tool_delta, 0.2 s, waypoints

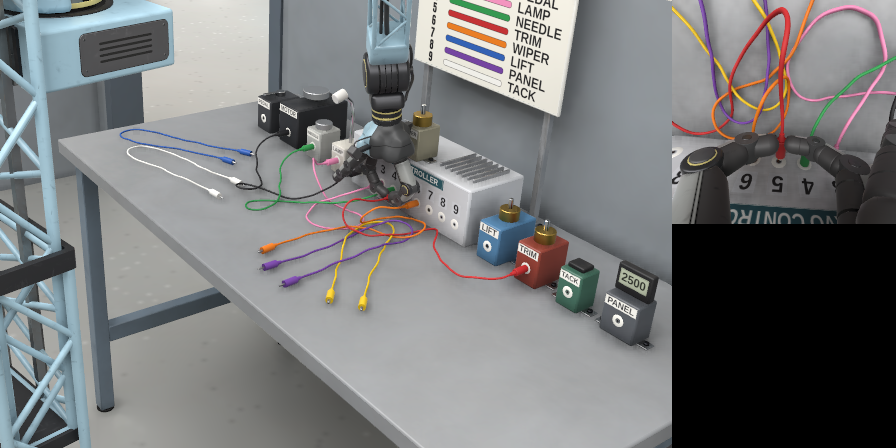R 145 821 1753, 9 99 7, -64 0 77, 6, tips 0 -18 157, 30 126 156, 0 11 160, -30 126 155. Camera 866, 2 45 89, 100 -4 0

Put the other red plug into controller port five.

R498499501500500500494t500512494i500500500m500478485
